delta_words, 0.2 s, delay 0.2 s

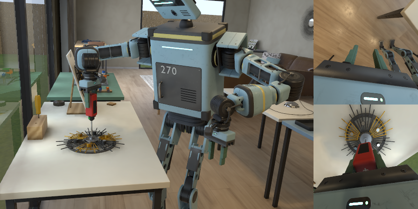R -296 393 1360, 1 100 0, -41 1 -91, 42. L 252 485 1017, 0 100 0, -60 1 80, 45. Base. Camera 598, 1 27 96, 100 -5 0

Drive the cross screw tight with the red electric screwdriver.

R left 34 up 47 away 9 cw 7 close 10 L down 1 tipaway 0 B500500500
